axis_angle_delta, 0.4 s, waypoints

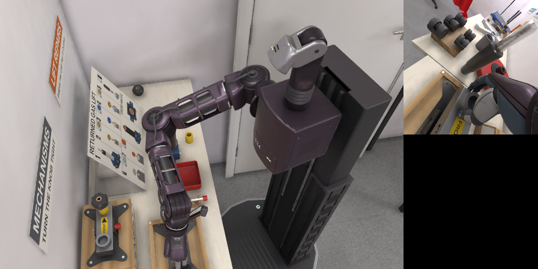R 441 102 126, 1 -24 -97, 36 91 -22, 40, tips 14 16 104, 21 68 105, 6 69 105, -8 36 47, -18 35 43. Base. Camera 541 494 1190, -25 -57 -78, -91 42 -1

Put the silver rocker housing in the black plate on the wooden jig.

position: 0.0 0.0 -0.8; rotation: -0.53 0.70 0.47 1.0; gripper: 2.5; thumb: 0.4 4.3 -2.1; index: -0.3 -2.5 -0.6; middle: -0.1 -2.4 -0.8; ring: 0.0 0.0 0.0; little: 0.0 0.0 0.0
base: 0.0 0.0 0.0
